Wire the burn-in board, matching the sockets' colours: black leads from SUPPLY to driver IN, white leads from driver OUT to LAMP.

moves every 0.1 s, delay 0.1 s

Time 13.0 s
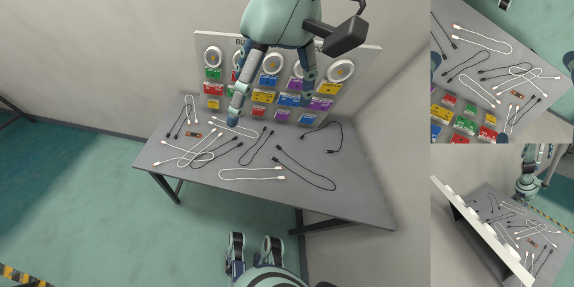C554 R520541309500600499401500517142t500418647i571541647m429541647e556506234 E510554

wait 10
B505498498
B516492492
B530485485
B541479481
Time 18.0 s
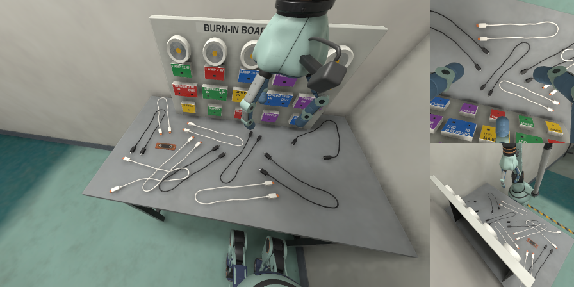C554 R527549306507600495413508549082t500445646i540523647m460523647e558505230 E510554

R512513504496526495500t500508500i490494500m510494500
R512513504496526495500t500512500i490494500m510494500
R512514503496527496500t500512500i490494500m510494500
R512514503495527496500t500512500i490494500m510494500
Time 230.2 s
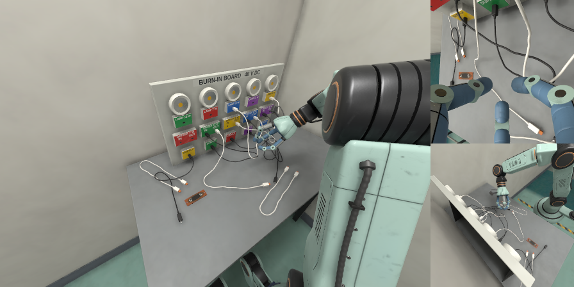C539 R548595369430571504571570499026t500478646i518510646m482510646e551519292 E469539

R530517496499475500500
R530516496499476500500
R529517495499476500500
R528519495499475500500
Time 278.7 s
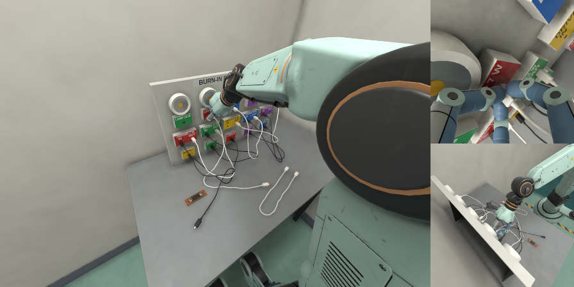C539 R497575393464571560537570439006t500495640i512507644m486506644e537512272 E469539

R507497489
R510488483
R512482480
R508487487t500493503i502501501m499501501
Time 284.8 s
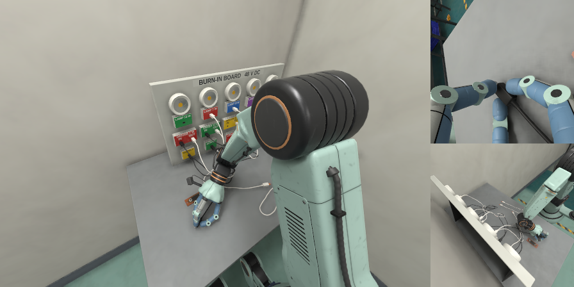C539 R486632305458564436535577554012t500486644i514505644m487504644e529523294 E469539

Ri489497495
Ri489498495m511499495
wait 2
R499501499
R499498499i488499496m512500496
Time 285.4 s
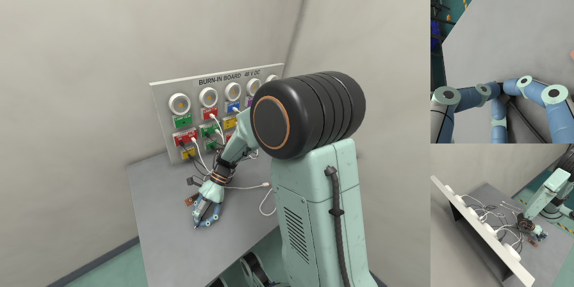C539 R486633305458564436535577554009t500489644i513503643m488502643e528523295 E469539

R500493499
R500488500i488498495m512498495
R500487500t500502500i487497494m512497494
R500492500t500501500i487497493m513497493
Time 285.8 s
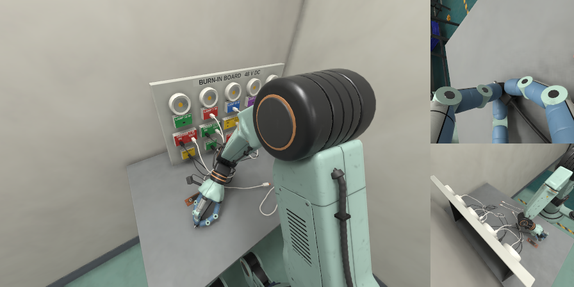C539 R486630305458564436535576554008t500491642i513504645m488504644e529521293 E469539

R500497500
hold
hold
R500496500t500503499i485496492m515497492
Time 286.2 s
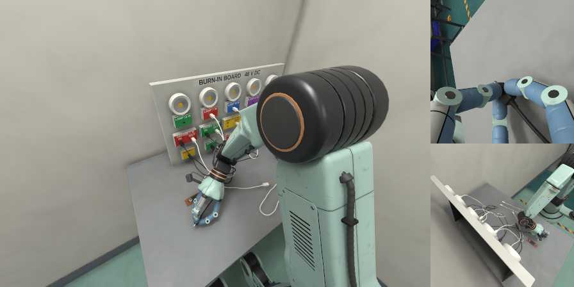C539 R486628305458564436535576554007t500491643i513504644m488504644e530521291 E469539

R501491500t500505497i481495489m518495489
R502484501t500506497m519495489
R505477504t500505497i481495488
R511472509500503500500m519495489
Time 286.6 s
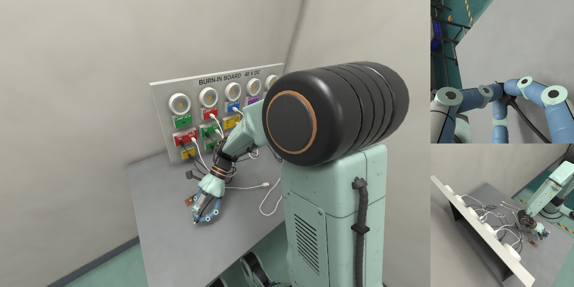C539 R486624305458564436535576554006t500492642i512504644m488504644e531519289 E469539

R517469515500508500500t500504498i480495489
R524473519501515501500m520495489
R530478523501520501500
R532483525501523501500i480495488
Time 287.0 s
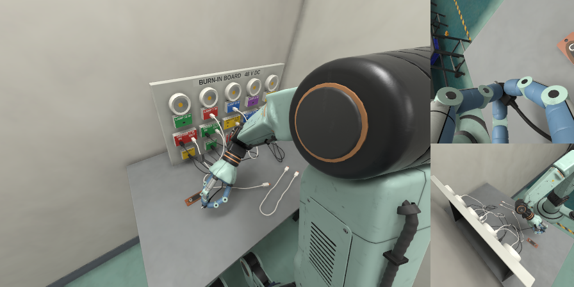C539 R495610313447565445543576548006t500492642i512504644m488504644e536515281 E469539

R531487527502524501500m520496488
R530489529502524501500
R528489530502524501500i480496488
R525489533502525501500t500503498
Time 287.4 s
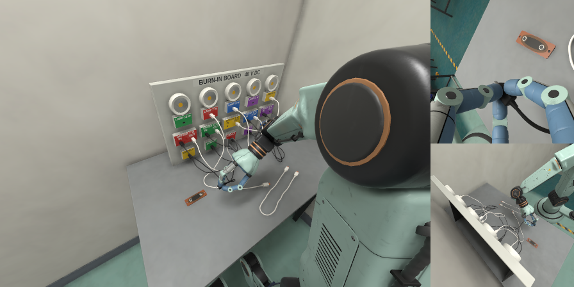C539 R508604326430565470556576532006t500492643i512504644m488504644e539513276 E469539

R521490534502525500500i479496488
R519490537502525500500m521496488
R516490537502525500500
R514490539503525500500t500503499
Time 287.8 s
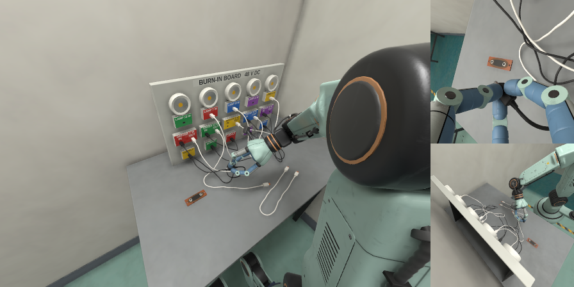C539 R517600343424564499564576511006t500492642i512504644m488504644e540513274 E469539

R512490539503525499500
R510491540503525499500
R509491541503526499500
R508491541503526499500
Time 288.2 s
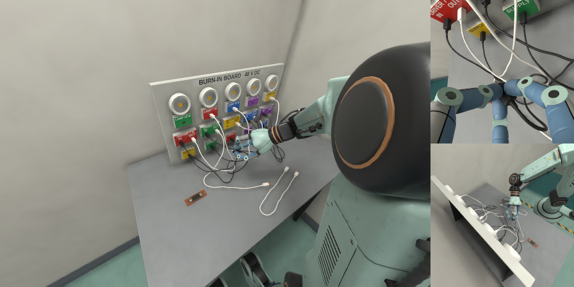C539 R522596361430565529565575489006t500492643i512504644m488504644e539512272 E469539

R507491541502526499500t500502499
R504493542502525499500m522497487
R501496543503525499500i478496487
R497501541503525498500
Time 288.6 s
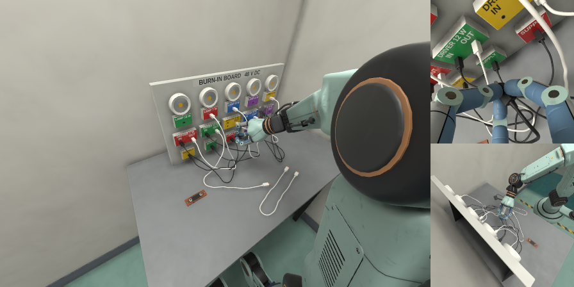C539 R525593380447565555558575467006t500492643i512504644m488504644e539512270 E469539

R493506539502523498500
R490509532501517499500m521497488
R489510525501511499500t500509495i482492490m518493490
R491508516501506499500
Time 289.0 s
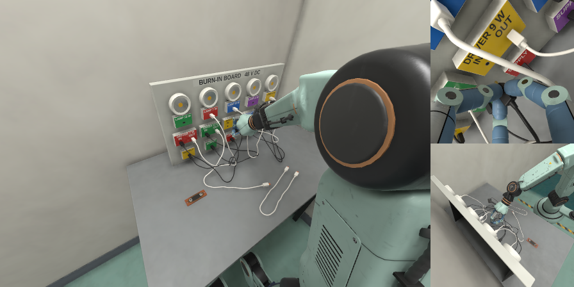C539 R523596396467565568547574453006t500492643i512504644m488504644e539513275 E469539

R493505509501502500500
R497502504
Ri481492489m519493489
hold
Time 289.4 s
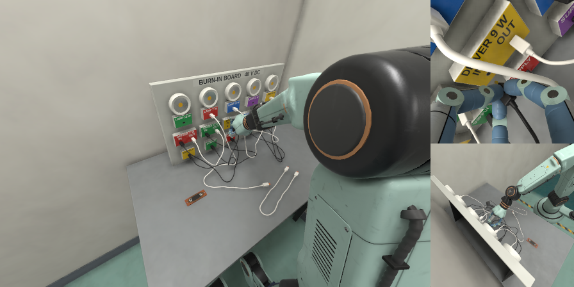C539 R521598399469564570546575452006t500493642i512504644m488503644e538514279 E469539

hold
hold
R499500500497501501500
R499500501494502503500
R500500501493504506500
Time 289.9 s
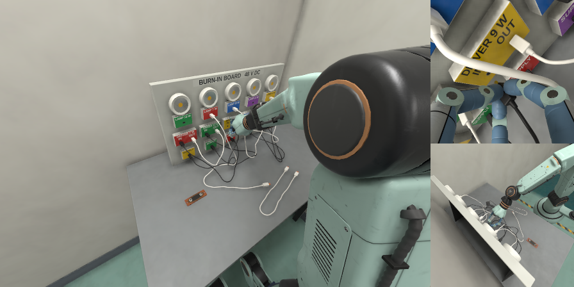C539 R521598399469565569545574450006t500493642i512504644m488503644e538514279 E469539

R501500501494506508500
R500499501495508509500
R499500501497509509500
R499501500500509510500
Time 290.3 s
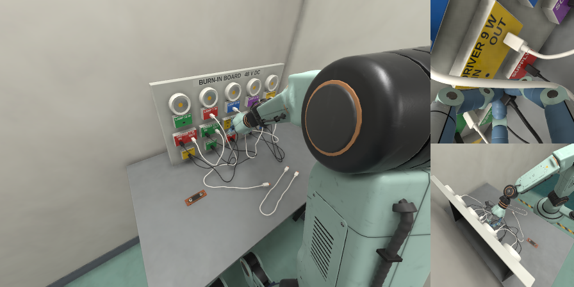C539 R521598400468568566535573441006t500493642i512504644m488503644e538515281 E469539

R499501500502509510500
R499500500506508509500
R499501500509507509500
R499502499511507508500
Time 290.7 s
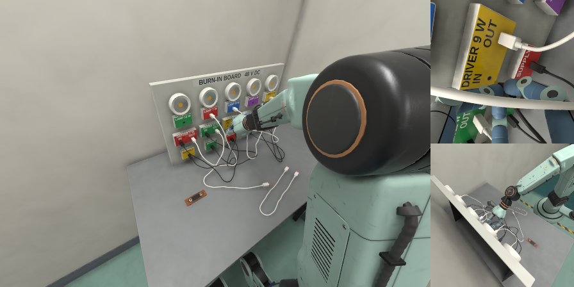C539 R521598400467561572513578439006t500493642i512503644m488503644e538514280 E469539

R499502500513507508500
R500502500514507508500
R501502501514507508500
R501501501513506506500
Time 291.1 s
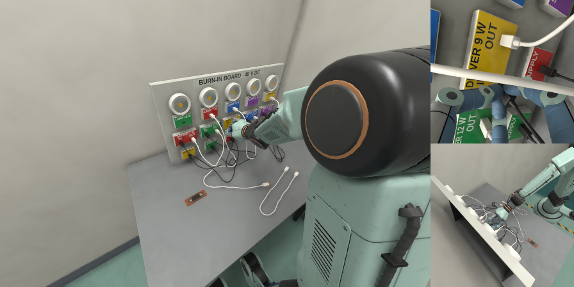C539 R520598400469545584499588452006t500493642i512503644m488503644e538515280 E469539

R501501500512504504500
R501500500507502503500
R500500500503501501500
R500500500
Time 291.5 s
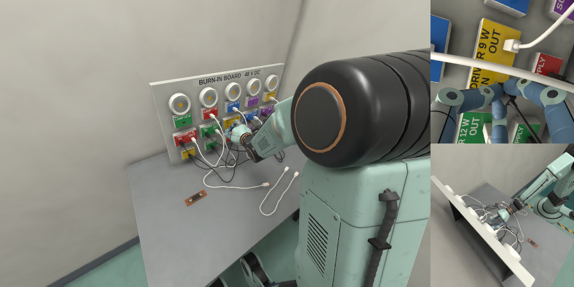C539 R521598400472526592488594469006t500493642i512503644m488503644e537516284 E469539

hold
hold
R500499500496499499500
R500499500492497498500
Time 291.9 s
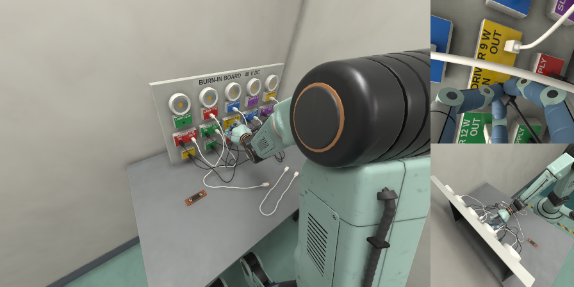C539 R521598400473527592488594469006t500493642i512503644m488503644e537516284 E469539

R500498501489495497500
R501498501488494496500
R502499501489493495500
R502499501491492494500
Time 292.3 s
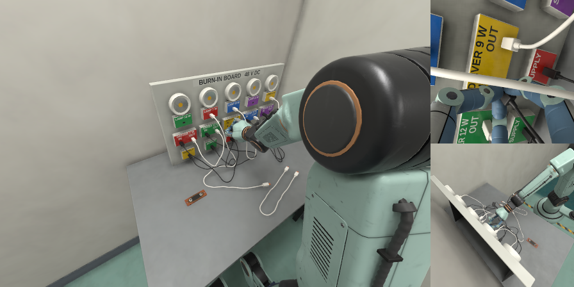C539 R521598401467542585496589454006t500493642i512503644m488503644e538515281 E469539

R502499501494491494500
R501499501496491495500
R501500501499491495500
R500500500502492495500
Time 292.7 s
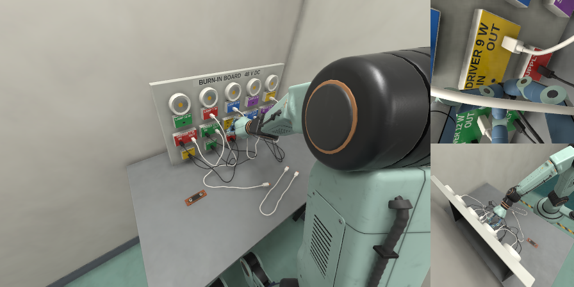C539 R521597401462551577508585447006t500493642i512503644m488503644e539515281 E469539

R500501500504494496500
R500500500506496497500
hold
hold
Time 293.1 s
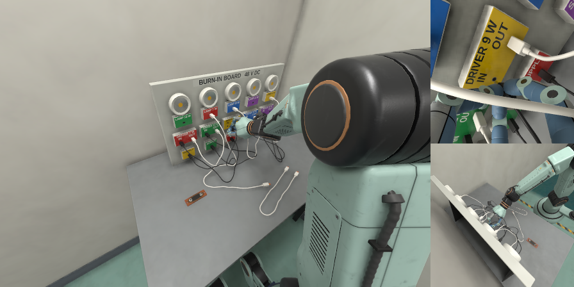C539 R521598401457549576518587454006t500493642i512503644m488503644e539515283 E469539

R500500500
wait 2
R500500500499499499500
R499500500497497497500
R499499501494495494500
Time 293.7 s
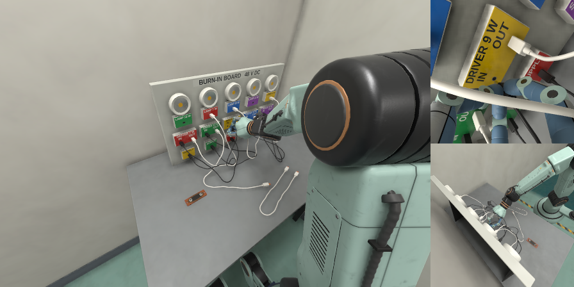C539 R521598401457550575520586454006t500493642i512503644m488503644e539515283 E469539

R499499501492494491500
R500499501493495492500
R500499501495496494500
hold
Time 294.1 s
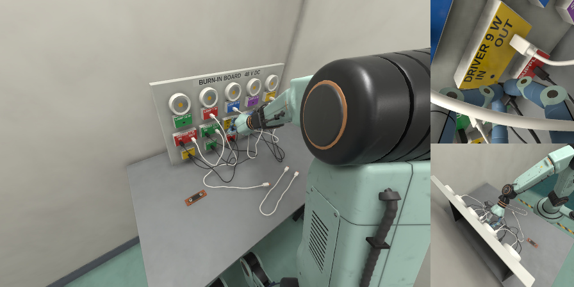C539 R521598401458562566533578447006t500493642i512503644m488503644e539516283 E469539

hold
hold
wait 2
R499500502499500499500
R498500503498499498500t500515491i474488481m526489482
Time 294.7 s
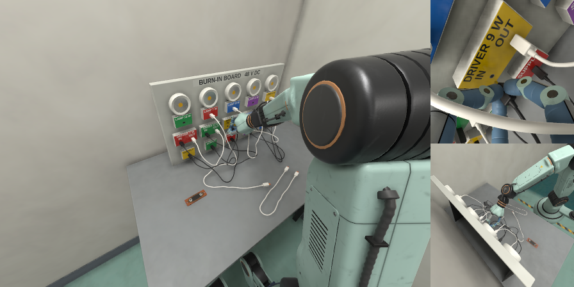C539 R521598401458563565535577447006t500493642i512503644m488503644e539516284 E469539

R498500504497499498500t500516490i472487479m528488480
R498500503498499498500t500516490i471487479
R498500503499499499500m529488479
R498500504
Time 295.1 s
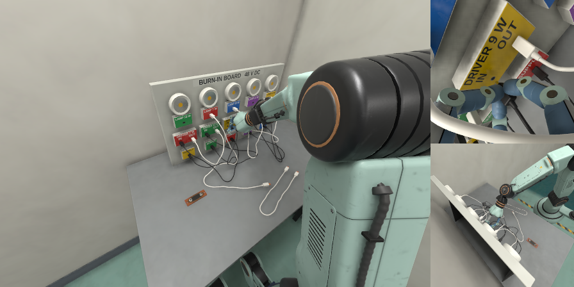C539 R520598402459567562538574445004t500494642i512503644m488503644e539516285 E469539

R498500504t500516490
R497500504t500516489i471487478
R498500503
R498501503
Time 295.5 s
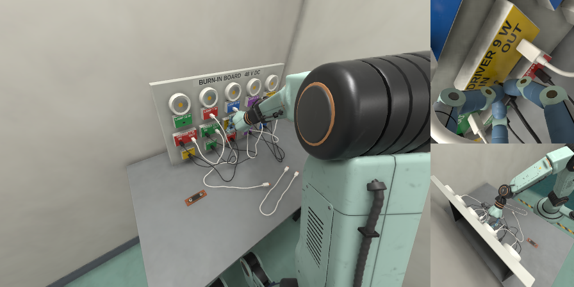C539 R519598404459567562538574445004t500494642i512503644m488503644e539517287 E469539

R497502505
R495503507
R494503510
R493504512
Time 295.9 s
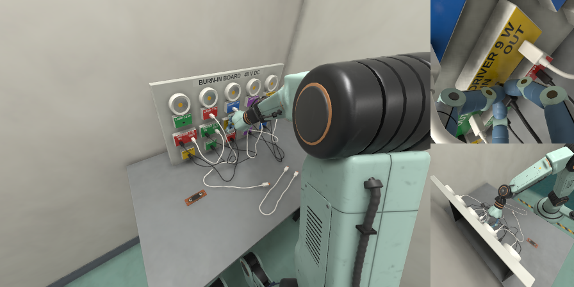C539 R518598405459567562538574445003t500495641i512504644m488504644e539517288 E469539

R492506512
R493505511
hold
R494506510
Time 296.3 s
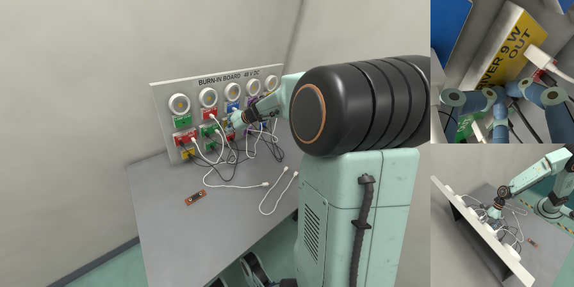C539 R517598407459567562538574445003t500497640i511506644m488505644e538518290 E469539

hold
hold
R497505506t500510494i474485481m527486481
R499503502t500499500i486492492m515493492
R500502500t500487504i501502500m500502500
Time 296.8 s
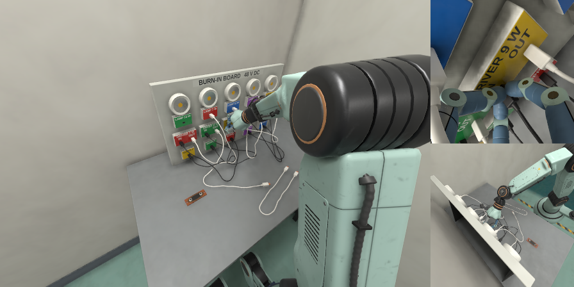C539 R517598406459567562538574445004t500496641i511506644m488505644e539518289 E469539

R502501497t500483505i507505502m494506502
R504499494t500483505i507507502m493508502
R506496490t500487504i507506502m494508502
R510488484t500490504i503502501m498503501
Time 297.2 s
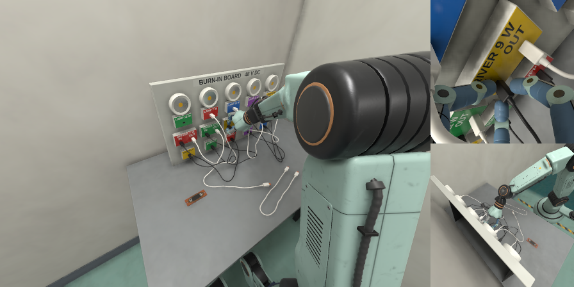C539 R519597404459567562538574445024t500481645i518510646m482510646e539517287 E469539

R512482481t500497501m500499500
R509488487t500502500i499499500m501499500
R503496496t500504499
hold
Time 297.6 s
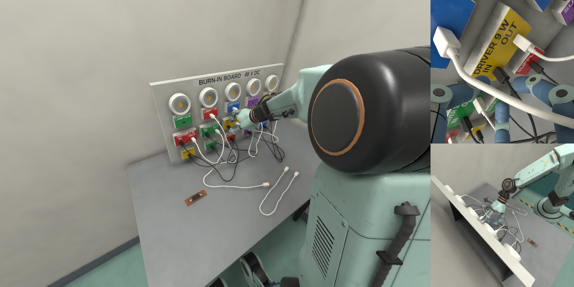C539 R523592398459567562538574445030t500475647i519511647m481511647e539514280 E469539

hold
hold
R501499499
R502497497
R504494494501501500500
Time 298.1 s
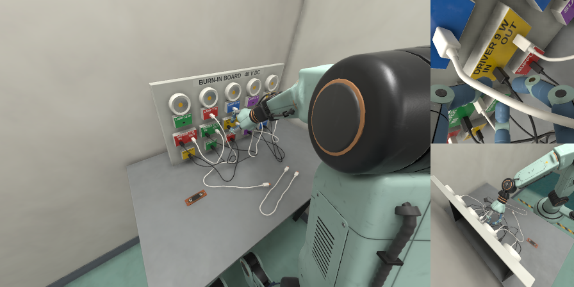C539 R523592398459567562538574445027t500478647i519511646m481511647e539514279 E469539

R505492492502502500500
R506489489503507500500
R506488485505512500500
R505487482507520500500
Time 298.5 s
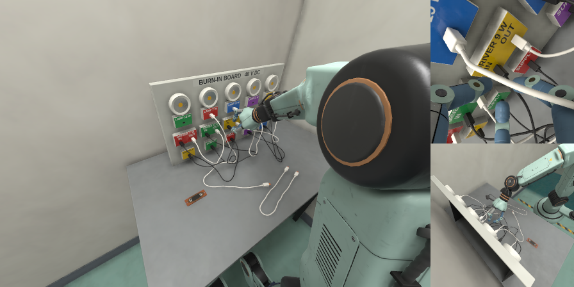C539 R525588394462565565535576445027t500478647i519511646m481511647e539513273 E469539

R504489480509527501500
R502492479509529503500
R500496478507528504500
R497502479505526504500
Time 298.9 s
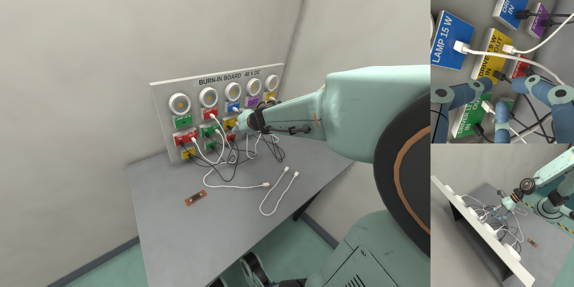C539 R528583387488556582514583446027t500478647i519511646m481511647e539510257 E469539

R494507480503524504500
R491510482501523504500
R489512484499523504500
R489513486498523503500
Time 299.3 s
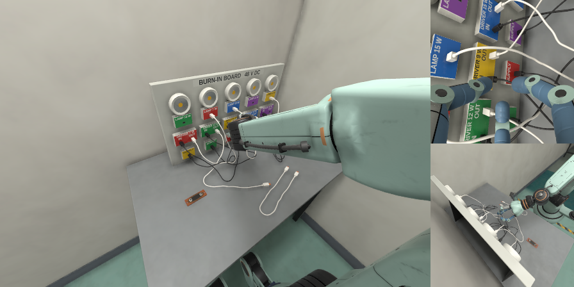C539 R526585378516551584489586450027t500478647i519511646m481511647e544509254 E469539

R489514486498523503500
R488514486498523502500
R488513486497523501500
R488513487497524501500
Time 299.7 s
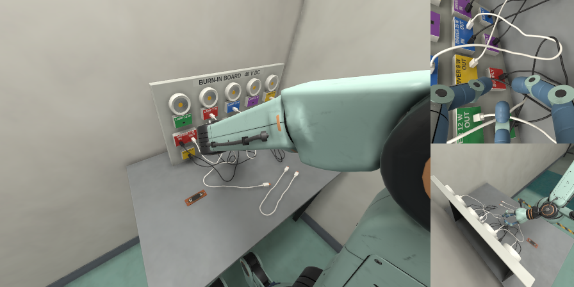C539 R521591371541554573469584455027t500478647i519511646m481511647e541511265 E469539

R489513487497524502500
R488513487498524502500
R489513487498524502500
R489513487497524502500
